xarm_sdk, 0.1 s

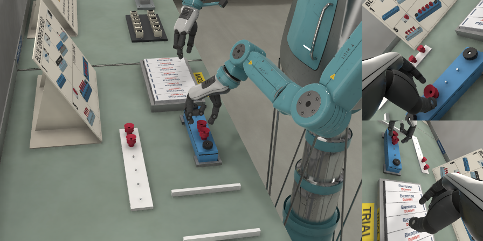R 356 -329 132, 0 0 -100, 67 74 0, 20, tips 15 22 124, 16 71 125, 6 43 74. L 368 -21 79, 0 0 -100, -99 17 0, 23, tips 15 -21 124, 15 -73 125, 7 -44 73. Base. Camera 645 1084 805, -17 -82 -54, -98 18 3
right.set_servo_cartesian([355.8, -329.1, 132.3, 180.0, 0.0, 138.1])
right.set_gripper_position(176)
right.move_thumb(14.9, 22.3, 124.3)
right.move_index(15.6, 71.1, 125.1)
right.move_middle(5.9, 43.3, 74.3)
left.set_servo_cartesian([368.0, -20.9, 78.7, 179.9, 0.0, -99.7])
left.set_gripper_position(201)
left.move_thumb(15.3, -20.8, 124.1)
left.move_index(15.3, -73.0, 125.5)
left.move_middle(6.5, -43.9, 72.6)
base.move(0.0, 0.0, 0.0)

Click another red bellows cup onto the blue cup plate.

right.set_gripper_position(173)
right.move_thumb(15.2, 22.7, 124.3)
right.move_index(15.4, 71.3, 125.1)
right.move_middle(6.3, 43.3, 73.9)
left.set_servo_cartesian([397.4, -21.3, 101.7, 179.9, 0.0, -103.2])
left.set_gripper_position(214)
left.move_thumb(14.8, -20.0, 124.1)
left.move_index(15.3, -73.8, 125.4)
left.move_middle(6.5, -43.8, 73.9)
